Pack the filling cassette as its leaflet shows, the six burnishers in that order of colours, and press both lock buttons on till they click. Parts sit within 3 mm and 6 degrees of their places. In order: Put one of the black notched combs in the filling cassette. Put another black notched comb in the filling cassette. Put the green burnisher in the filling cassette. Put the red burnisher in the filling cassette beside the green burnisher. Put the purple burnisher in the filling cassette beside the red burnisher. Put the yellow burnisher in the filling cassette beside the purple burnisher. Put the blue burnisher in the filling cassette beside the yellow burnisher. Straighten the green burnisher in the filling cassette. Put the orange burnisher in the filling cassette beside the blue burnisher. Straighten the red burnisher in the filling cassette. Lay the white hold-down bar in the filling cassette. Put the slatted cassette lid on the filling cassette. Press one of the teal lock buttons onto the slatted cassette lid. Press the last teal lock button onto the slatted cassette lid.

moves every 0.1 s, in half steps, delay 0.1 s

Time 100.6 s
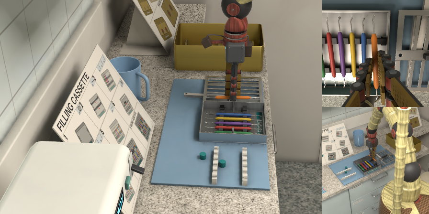C532 R542706589499600500510500600009e608558566

hold
hold
hold
R504498498
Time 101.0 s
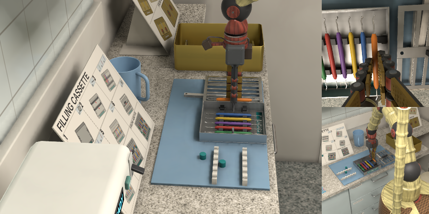C532 R542707589500600500513500599009e608559566

R501502498
R500504500
R500506500
R503508500
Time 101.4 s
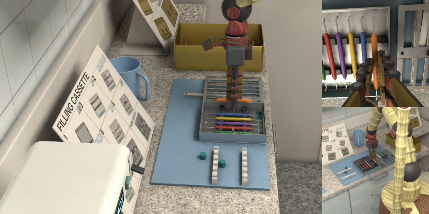C532 R542708589500600500513500599009e607560566

R504508498500500503500
R504506498
R504506498
R502508497
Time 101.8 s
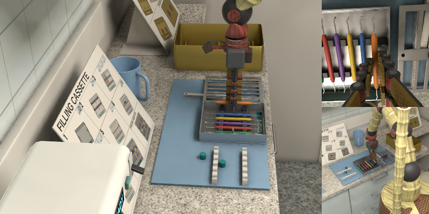C532 R542710589499600500513500599009e607561566

R501508498
R501506498
R503506500
R504506498
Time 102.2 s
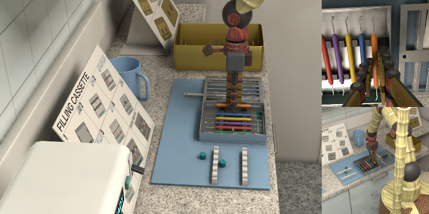C532 R542713589499600500513500599009e606562567

R504506498
R501506498
R501508498
R501508498
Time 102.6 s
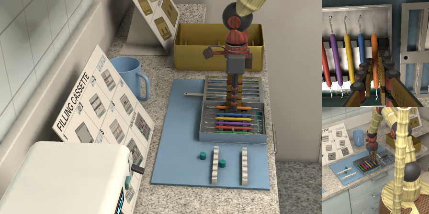C532 R542715589499600500513500599009e605564567

R502506497
R501502498
hold
hold
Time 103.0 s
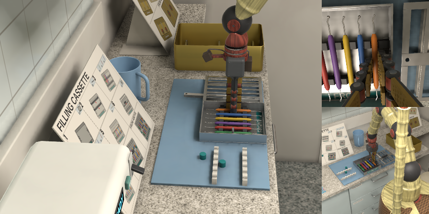C532 R542717589499600500513500599009e604565567

hold
hold
hold
R503496500
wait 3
R501496498500500500510
R501496498500500500503
R501488498
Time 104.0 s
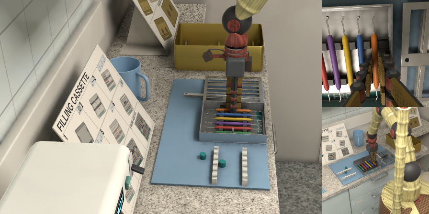C532 R542717589499600500513500599009e604565567

R503474500
R503454500
R504436498
R503438492500494500500
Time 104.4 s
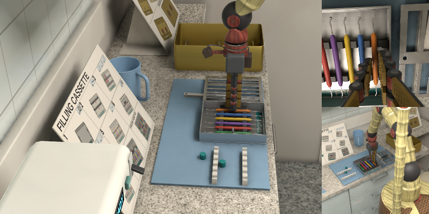C532 R542712589499600500513500599012e606562567

R502454484500484500500
R499476477500468497500
R496486478498448499500
R500492480500432500500
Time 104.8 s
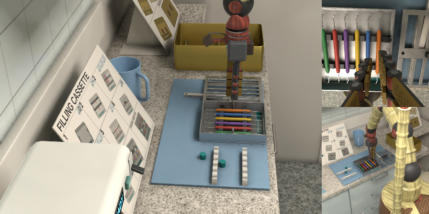C532 R542703587499600500501500600012e610556564

R501492481500428500500
R502494480500428500500
R501494478500428500500
R501496478500428500500
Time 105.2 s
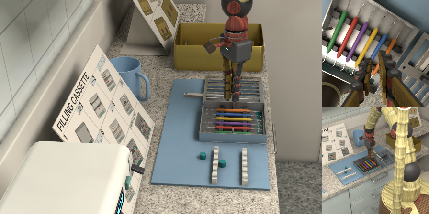C532 R541702583499600500452500588012e610555562

R501496478500428500500
R501496478499428502500
R501496478499428502500
R502496480500428500500
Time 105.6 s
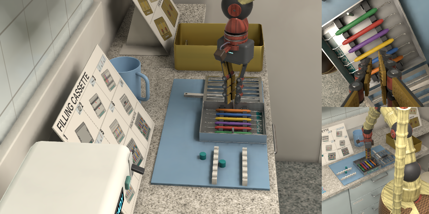C532 R541702578499600500411499546012e610555559

R500496480500428500500
R500496480500428500500
R500498480500428500500
R501498478500428500500
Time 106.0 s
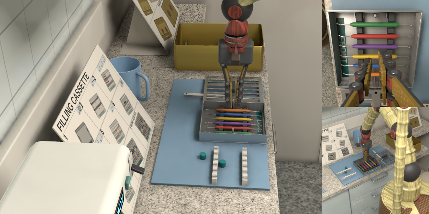C532 R540702574499600500400499495012e609555557

R501498478500428500500
R500500480500428500500
R501502481500428500500
R501506481500428500500
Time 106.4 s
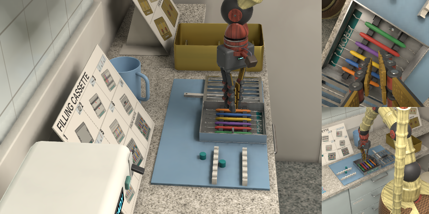C532 R540702570500600500416500445012e608555555

R501508481500428500500
R499508484499428502500
R499510487499428502500
R503514490502434501500
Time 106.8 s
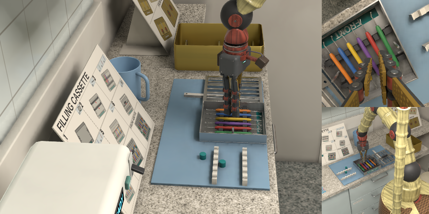C532 R539704567500600500450500414012e608556554

R503522492502448501500
R502524494500468500500
R502526497500486500500
R502520497
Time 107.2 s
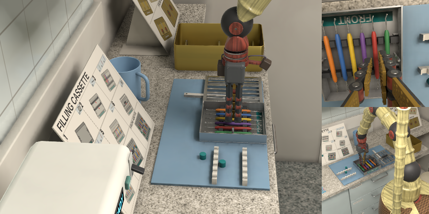C532 R539709565500600500485500401012e605559553

hold
R503498500
hold
R503496500
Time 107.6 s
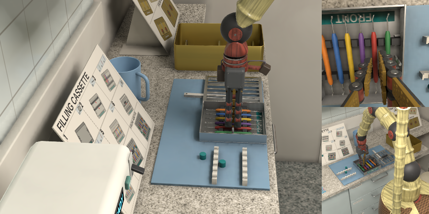C532 R539712565500600500487500401012e604561553

R501498498
R501504498
R503510500
R502512501
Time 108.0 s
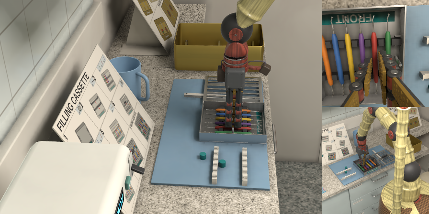C532 R539713565500600500487500401012e604561553

R503512500
R503510500
R503506500
R501500498
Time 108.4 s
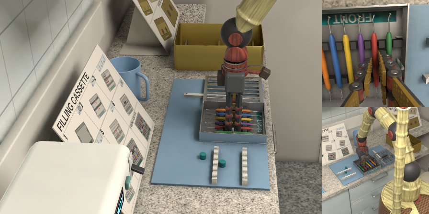C532 R539716565500600500487500401012e603563554

hold
R503496500500500500495
R503496500
hold
hold
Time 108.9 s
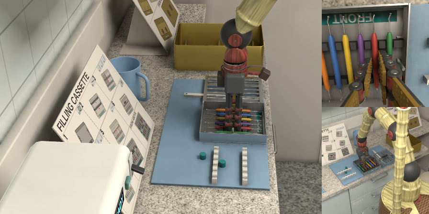C532 R539717565500600500487500401012e602564554

hold
hold
R503496500500500500497
R503490500
R501484498499500502500
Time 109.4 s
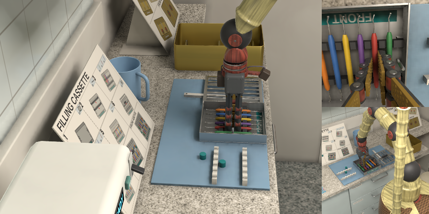C532 R539717565500600500487500401009e602564554

R501482498496500502500
R503484500492500501500
R504490501482500502500
R503496500472500502500
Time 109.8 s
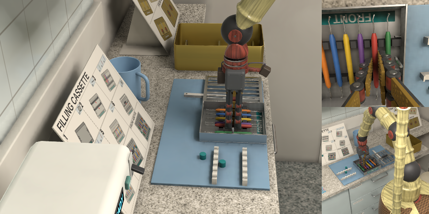C532 R539714565499600497487497401009e604562555

R502498497466500503500
R502498497465500504500
R501498496466500505500
R501498496466500505500
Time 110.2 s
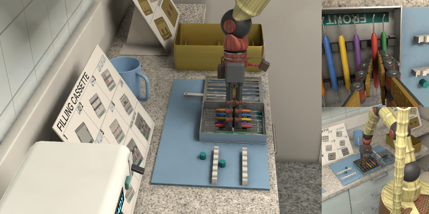C532 R539714565497597476487475404009e604564563

R504500495465500504500
R504500498466500505500
R503498500479500505500
R503496500492500501500
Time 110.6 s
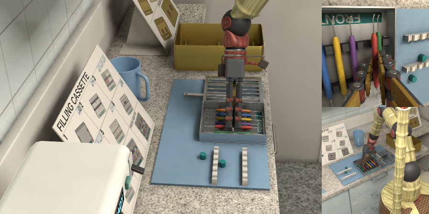C532 R539714565493587452489451413009e604571573

hold
hold
R502498497
hold
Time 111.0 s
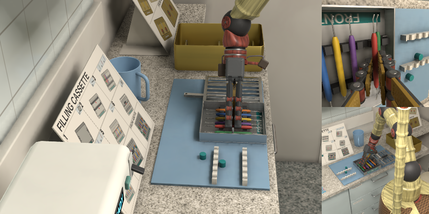C532 R539714564493587450489450414009e604572573

hold
R503498500
hold
hold
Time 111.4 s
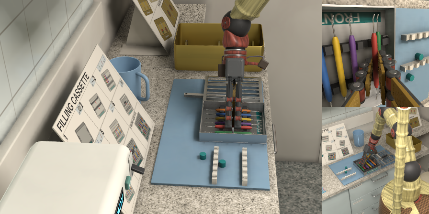C532 R539714565493587450489450414009e604572573

hold
R502498497
R501500496500500500506
hold
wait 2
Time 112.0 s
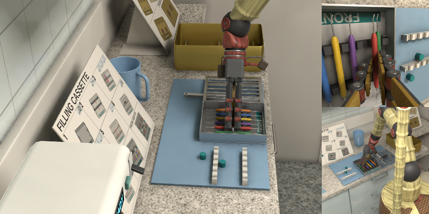C532 R539715564493586450489450414009e604572573

hold
hold
R504496498503500500500
R502496497516500499500
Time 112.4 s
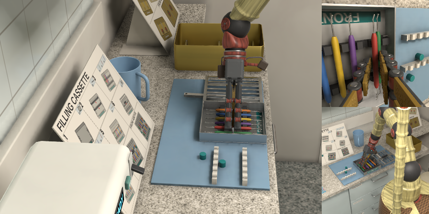C532 R539715564493587450489450414015e603572573

R504494495528500498500
R503492492535500496500
R503494492535500496500
R502494494537500497500
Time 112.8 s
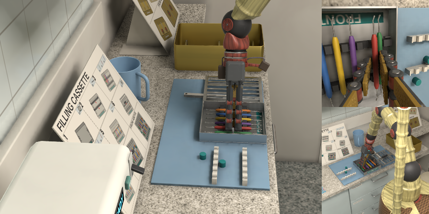C532 R539715563496596471488470405015e604566564

R501496496538500495500
R501494496538500495500
R499494494535500496500
R501496496523500499500
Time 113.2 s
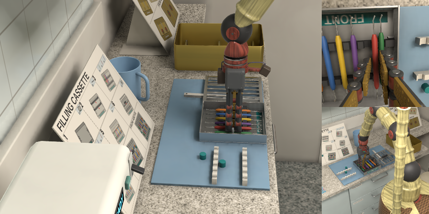C532 R539715562499600493487493401015e603563556

hold
hold
R504496501500500500491
R503496500
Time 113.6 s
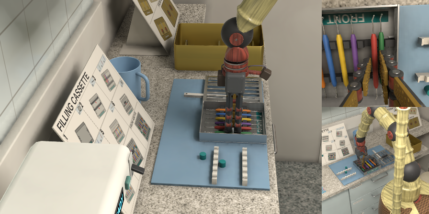C532 R539714562499600500487500401015e603562552

hold
hold
hold
hold
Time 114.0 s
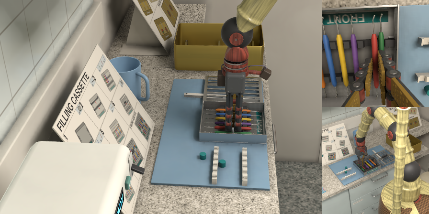C532 R539714562499600500487500401009e603562552

hold
R503494500500500500504
R502492501
R503490507
R503492512
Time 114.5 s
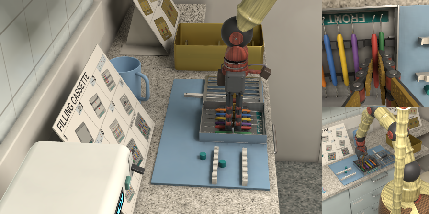C532 R539714562499600500487500401009e603561552

R505494514
R505496511
hold
hold
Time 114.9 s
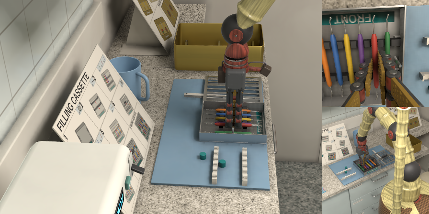C532 R540713565499600500487500401009e604561553

hold
hold
hold
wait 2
R502502501
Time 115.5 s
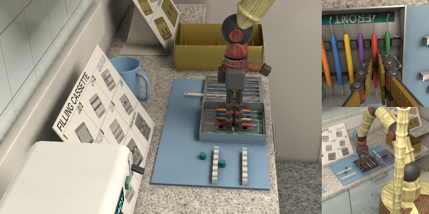C532 R539713565499600500487500401009e604561553

R502508501
R502512501
R501512498500500500510
R503506500500500500503
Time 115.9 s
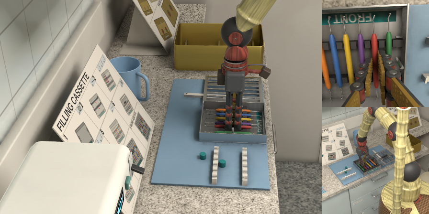C532 R539716565499600500487500401009e602563554

hold
R503496500
hold
hold
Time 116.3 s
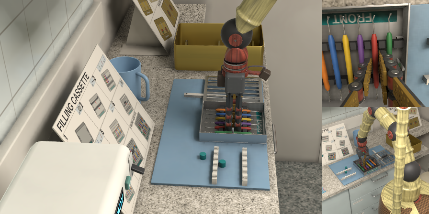C532 R539716565499600500487500401014e602563554

hold
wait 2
R503488500
R503478500
R501462498
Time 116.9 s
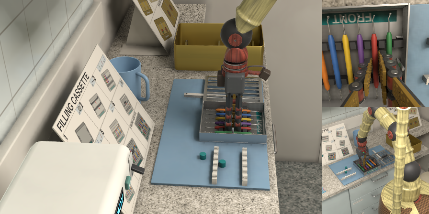C532 R539716565500600500487500401012e602563554

R500452503500500500509
R487448528
R476454557
R464470580500502503500
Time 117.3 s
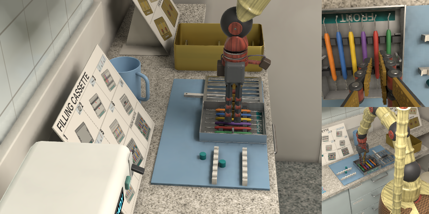C532 R537706569499600500487500401012e606558556

R462488591500504503500
R460496592500504503500
R460498592
R462496591502502504500
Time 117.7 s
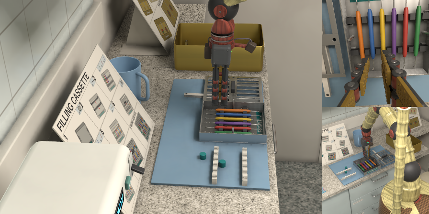C532 R530704585498600500485499401021e604561564

R463496589502502504500
R461496588504504505500
R461500588
R467510577502502504500
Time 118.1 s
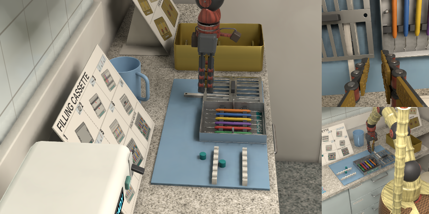C532 R521704607496600500483500401021e600571576

R475520561502502504500
R487524535
R495520511
R501510498
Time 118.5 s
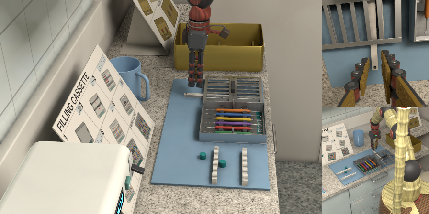C532 R516708619495600501482500402021e598578581

hold
hold
hold
R503510500
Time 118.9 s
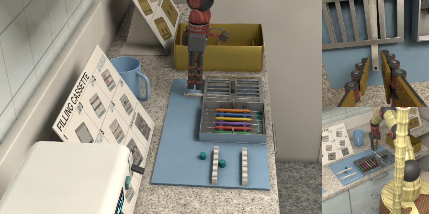C532 R516710619494600501482500402021e597579581

R503522500
R504530498
R501528498
R504522498
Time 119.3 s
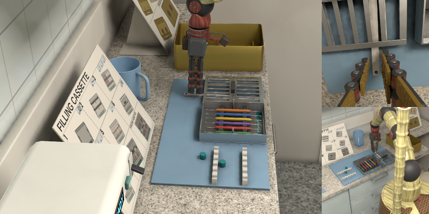C532 R516714619494600501482500402021e596582581

R504514498499500502486
R503504500
hold
hold
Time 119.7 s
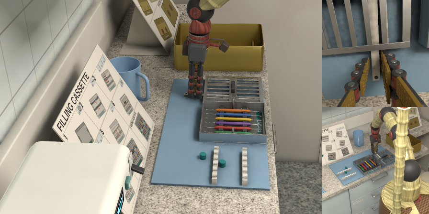C532 R516719619494600501482500402021e596585582

hold
R502496497
hold
hold
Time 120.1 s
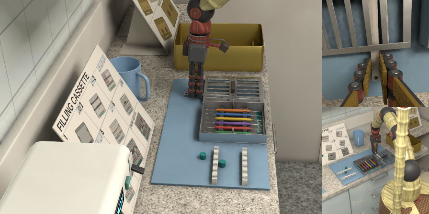C532 R516719619494600501482500402013e596585582

R500496497
R484494501
R469494505
R453494508
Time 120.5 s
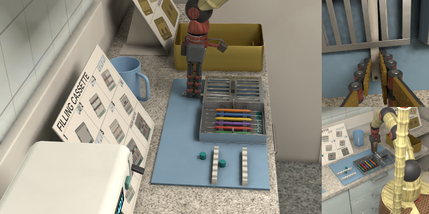C532 R513719619494600501482499402013e595586582

R443496508
R439496510502500501500
R440496508
R440496508
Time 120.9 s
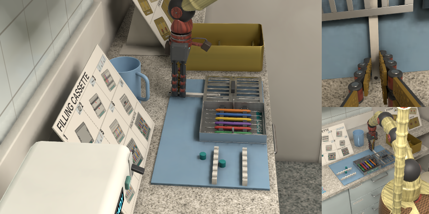C532 R501719622495600501482500402013e590597583

R441494509
R453496508
R466492505
R486474502
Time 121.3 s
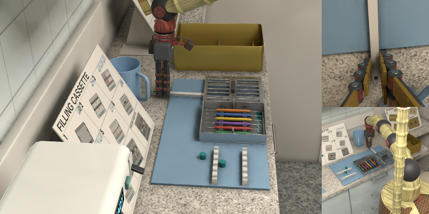C532 R488718624494600501482500402013e585616583

R502452497502502501500
R523434485502518501500
R543428472500534500500
R559440459500550500500
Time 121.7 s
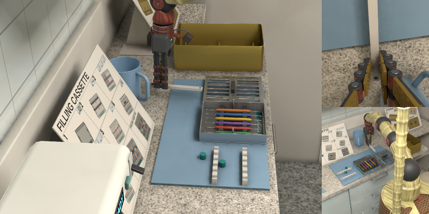C532 R490710623493600502473500404013e586607582

R576468446498560499500
R588490436498568499500
R594494435500570497500
R597494434500572497500
